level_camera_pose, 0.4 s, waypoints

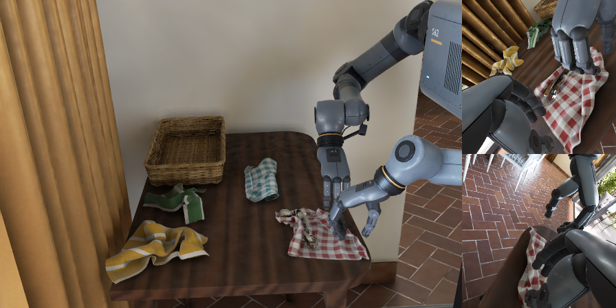R 244 585 1024, 0 100 0, -5 0 -100, 31, tips 16 24 123, 26 71 124, 6 70 124, -15 71 121. L 248 570 873, 0 100 1, 95 0 -32, 30, tips 17 -23 123, 26 -70 125, 6 -70 125, -15 -71 121. Base. Camera 648, -2 40 92, 100 4 0
R561646506500600500495500400031t500500500i500500500m500500500r500500500 L562643468500600501595500468030t500500500i500500500m500500500r500500500 B500500500

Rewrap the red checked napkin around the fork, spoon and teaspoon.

R542633517499600500492500400031m500500499 L544634462500600500570500428031
